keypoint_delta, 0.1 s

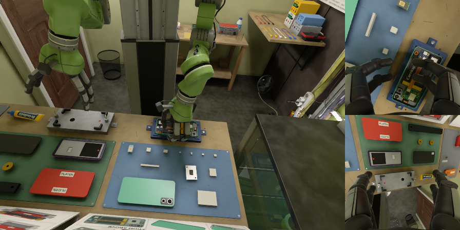R -290 347 405, -32 94 -10, -95 -31 5, 126, tips 18 -74 147, 18 74 147, -18 74 147, -18 -74 147. L 28 512 418, -23 97 -11, -34 3 94, 35, tips 18 25 131, 18 -25 131, -18 -29 131, -18 29 131. Base. Camera 550, 5 71 70, 100 -7 0

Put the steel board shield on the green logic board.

R500500500500500500500500500t500500500i500500500m500500500r500500500 L504497486499501482515498489t500500500i500500501m500503500r500497499 B500500500
